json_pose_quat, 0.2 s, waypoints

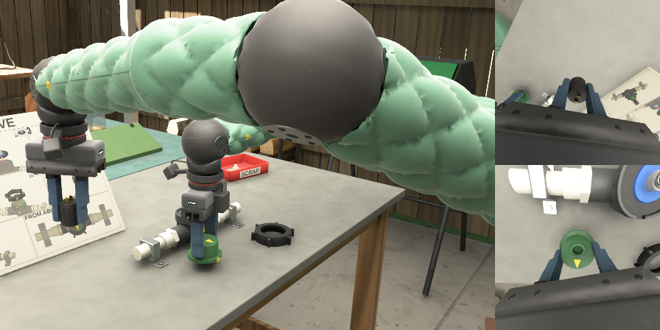R 678 368 47, 0 0 -100, 30 -95 0, 54. L 749 615 167, 0 0 -100, 85 52 0, 30. Camera 37 1082 511, 58 -76 -30, -79 -61 3
{"right": {"position": [0.678, 0.368, 0.047], "rotation": [0.001, 0.989, 0.150, -0.001], "gripper": 0.054}, "left": {"position": [0.749, 0.615, 0.167], "rotation": [0.000, -0.489, -0.872, 0.001], "gripper": 0.030}}

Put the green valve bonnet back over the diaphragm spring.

{"right": {"position": [0.679, 0.367, 0.090], "rotation": [0.000, 0.989, 0.151, -0.001], "gripper": 0.040}, "left": {"position": [0.749, 0.615, 0.168], "gripper": 0.016}}
